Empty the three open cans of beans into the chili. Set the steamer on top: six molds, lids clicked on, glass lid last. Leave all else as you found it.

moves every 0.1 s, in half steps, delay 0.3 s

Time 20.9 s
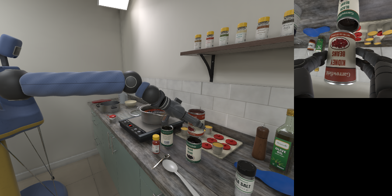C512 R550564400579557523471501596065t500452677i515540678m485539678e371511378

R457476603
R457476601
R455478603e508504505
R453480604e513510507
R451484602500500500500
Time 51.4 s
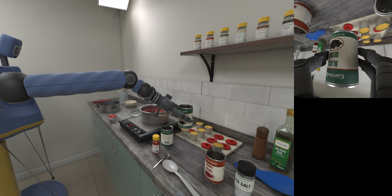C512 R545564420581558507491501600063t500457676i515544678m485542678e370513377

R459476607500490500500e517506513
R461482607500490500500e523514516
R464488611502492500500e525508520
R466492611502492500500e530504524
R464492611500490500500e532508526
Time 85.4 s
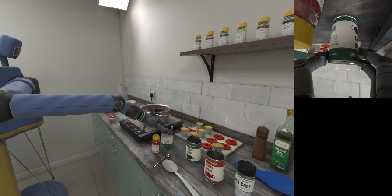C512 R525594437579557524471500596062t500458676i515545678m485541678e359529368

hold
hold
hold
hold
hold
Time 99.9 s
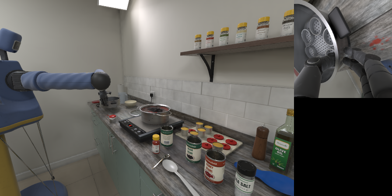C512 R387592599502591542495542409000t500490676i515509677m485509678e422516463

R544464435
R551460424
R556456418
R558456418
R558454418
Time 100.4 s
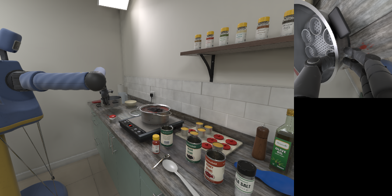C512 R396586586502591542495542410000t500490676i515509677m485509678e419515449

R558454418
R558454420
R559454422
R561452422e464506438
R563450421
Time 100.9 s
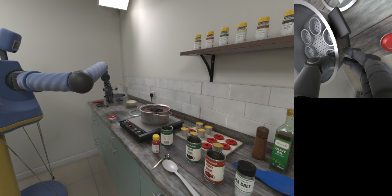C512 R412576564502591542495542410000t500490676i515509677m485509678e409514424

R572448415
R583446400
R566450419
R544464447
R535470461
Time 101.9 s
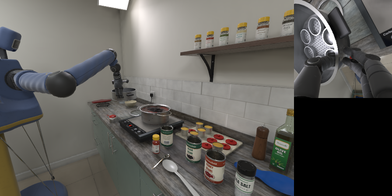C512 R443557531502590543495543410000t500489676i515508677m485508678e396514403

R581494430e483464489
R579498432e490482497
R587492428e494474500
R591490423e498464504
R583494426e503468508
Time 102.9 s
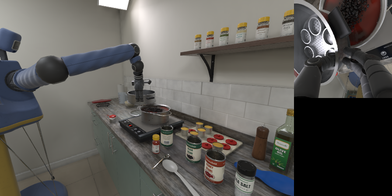C512 R486556492501591542494542410000t500489676i515508677m485508677e392498400

R539496463e518482527
R540494465e520482531
R536494467e520488529
R532494470e522492531
R528494470e522490533
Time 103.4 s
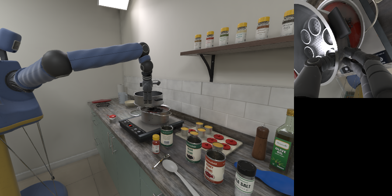C512 R499557481501591542495542410000t500489676i515508677m485508678e395492405

R524494474e520492531
R519492479e520494529
R509494487
hold
hold
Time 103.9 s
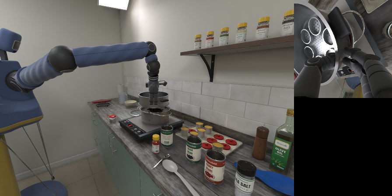C512 R508558474502591542494542410000t500489676i515508677m485508677e398486412

hold
Rt500535477i500475486m500472485
hold
hold
hold
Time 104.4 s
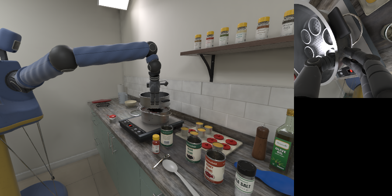C512 R510558473502591542494542410000t500489676i515508677m485508678e399486413

R494492498
hold
hold
hold
hold
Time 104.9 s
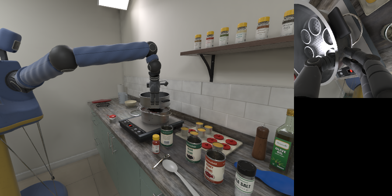C512 R510558473502591542494542410000t500489676i515508677m485508678e399486413

R496496498
R494502500502500498500e511496513
R494508500e509488513
R492510499502500498500
R494512498502500498500
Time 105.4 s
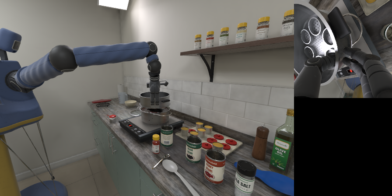C512 R510558473502591542494542409000t500489676i515508677m485508678e399486413

R496514498e511502511
R494514500e511496513
R494508498e509498509
R494502498e509500509
R494498496
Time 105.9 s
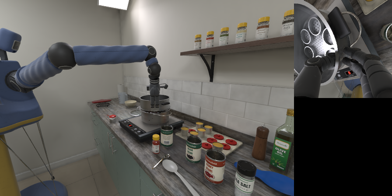C512 R510564473502592539495539408000t500489676i515508677m485508678e398483413

R494496498
hold
hold
hold
hold
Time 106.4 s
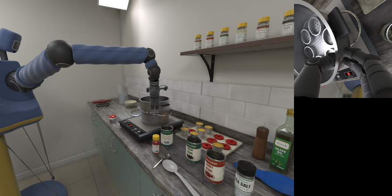C512 R509566473503592540495540408000t500489676i515508677m485508678e397480412

hold
R496496500500500500500t500529483i500480490m500477489
Rt500512495i500492497m500491497
Rt500499500i500501500m500501500
Rt500499499i500504501m500503500
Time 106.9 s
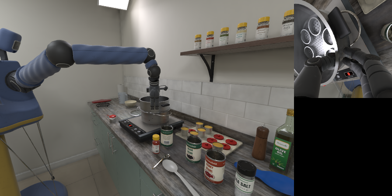C512 R509566473503592539495540408000t500489676i515508677m485508678e397480412

Rt500498499i500506501m500504500
Rt500498499i500506500m500504500
R496496498t500490499i500512500m500513500
Rt500479500i500519501m500520501
Rt500478500i500521501m500521501
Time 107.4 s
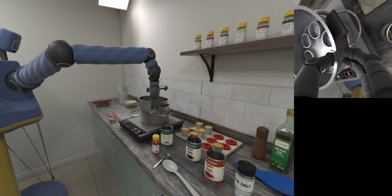C512 R509566473502592539495539408004t500484677i515511677m485511677e397480413

Rt500487500
Rt500496500
Rt500501500
R494494500
R494484500e505488514
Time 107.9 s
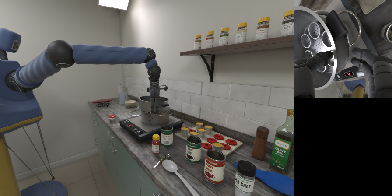C512 R510566473503592540495540408049t500462676i515534678m485534679e397480413

R494470498e501466520
R494444498e496440528
R494426500e496434534
R494414500e499442536
R496416500e503456536
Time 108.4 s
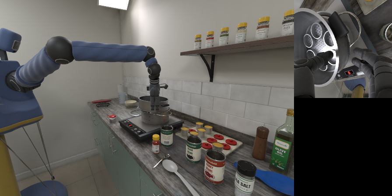C512 R509562472502592540495540408050t500463676i515535678m485535679e396476413

R496434500
R496456498
R496478498500500500500e506484524
hold
hold
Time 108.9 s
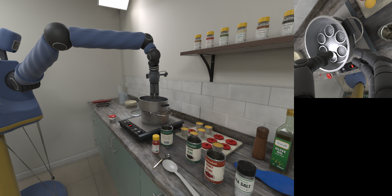C512 R509543473503592539495539408050t500463676i515535678m485535679e393461419

hold
hold
hold
R494496500
hold
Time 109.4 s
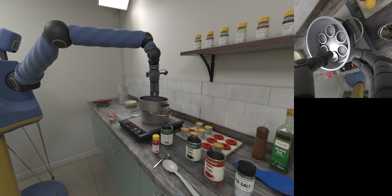C512 R510541473503592539495539408050t500463676i515535678m485535679e393458420

R494496498
hold
hold
hold
hold
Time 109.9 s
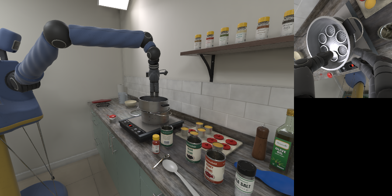C512 R509541473503592539495539408050t500463676i515535678m485535679e392458420

hold
hold
hold
hold
hold
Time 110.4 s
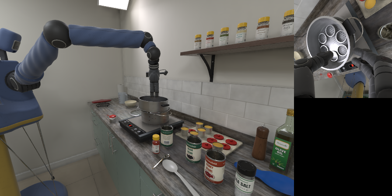C512 R509541472503592539495539408050t500463676i515535678m485535679e392458420

hold
hold
hold
hold
hold
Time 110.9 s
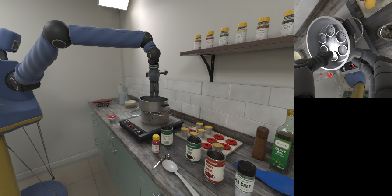C512 R509541472503592539495539408050t500463676i515535678m485535679e392458420

hold
hold
hold
hold
hold
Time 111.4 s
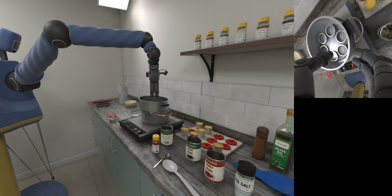C512 R509541472503592539495539408050t500463676i515535678m485535679e392458420

hold
hold
hold
hold
hold
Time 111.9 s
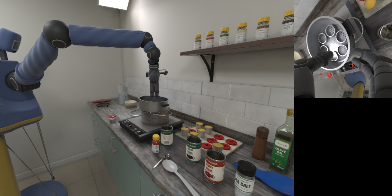C512 R509541472503592539495539408050t500463676i515535678m485535679e392458420

hold
hold
hold
hold
hold
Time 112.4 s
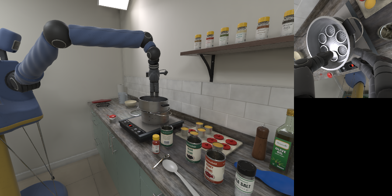C512 R509541472503592539495539408050t500463676i515535678m485535679e392458420

hold
hold
hold
hold
hold
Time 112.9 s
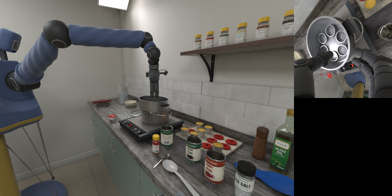C512 R509541472503592539495539408050t500463676i515535678m485535679e392458420

hold
hold
hold
hold
hold
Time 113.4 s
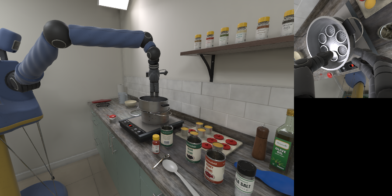C512 R509541472503592539495539408050t500463676i515535678m485535679e392458420

hold
hold
hold
hold
hold
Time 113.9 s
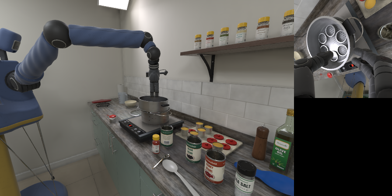C512 R509541472503592539495539408050t500463676i515535678m485535679e392458420

hold
hold
hold
hold
hold
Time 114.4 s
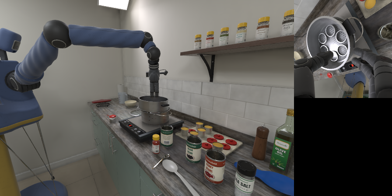C512 R509541472503592539495539408050t500463676i515535678m485535679e392458420

hold
hold
hold
hold
hold
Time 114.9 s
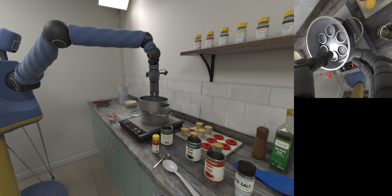C512 R509541472503592539495539408050t500463676i515535678m485535679e392458420

hold
hold
hold
hold
R490508503t500504500i500495500m500495499
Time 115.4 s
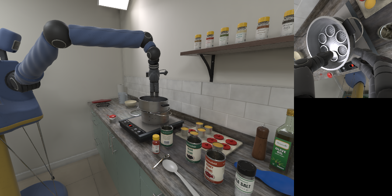C512 R509541472503592539495539408050t500463676i515535678m485535679e392458420

R486522505
R482542505t500500501i500500501m500499500
R482560505t500507499i500495499m500494499
R484572505t500502500i500499500m500499500
R488574503t500507498i500493499m500495499
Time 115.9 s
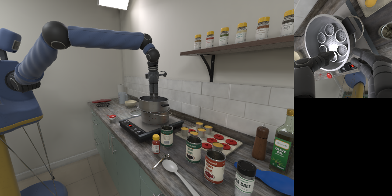C512 R508545473503592539495539408043t500466676i515532678m485532678e392459418

R492560501t500499500i500501500m500501500
R494542500
R494522500t500497501m500502501
R494512500e512524505
hold
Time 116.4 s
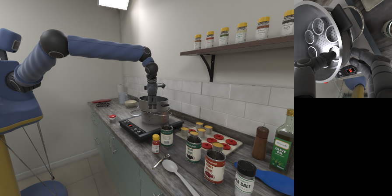C512 R506563474503592540495540408036t500470676i515529678m485529677e393470412

hold
R496496498
hold
hold
hold
